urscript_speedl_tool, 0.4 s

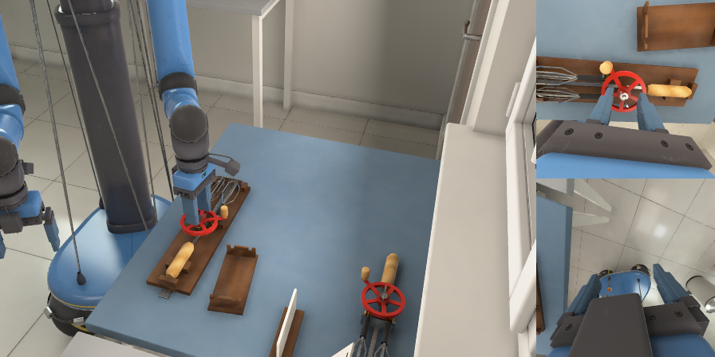R -481 773 769, 0 100 0, -98 0 -19, 94. L -154 791 894, 1 100 -5, -41 -4 -91, 42. Camera 1631, 0 61 79, 100 0 0

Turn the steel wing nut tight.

speedl(in_tool([0.000, 0.000, 0.000, 0.00, 0.00, 0.00]), a=5) # right
rq_move(0) # right
speedl(in_tool([-0.061, -0.079, -0.114, -0.23, 0.20, 0.00]), a=5) # left
rq_move(141) # left
